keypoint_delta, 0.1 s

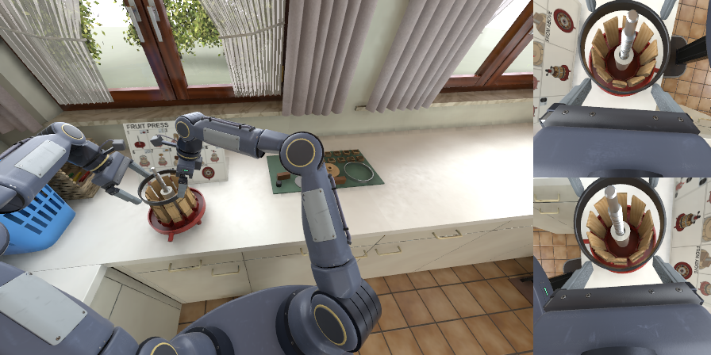R -293 461 424, -40 91 -9, -20 1 98, 110. L -426 461 396, 40 91 9, 21 0 -98, 110. Base. Head -17 46. Camera 663, 0 72 69, 100 0 0

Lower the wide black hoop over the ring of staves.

R497514498497499502498498502 L504515501502498499504499499 B500500500 E499500
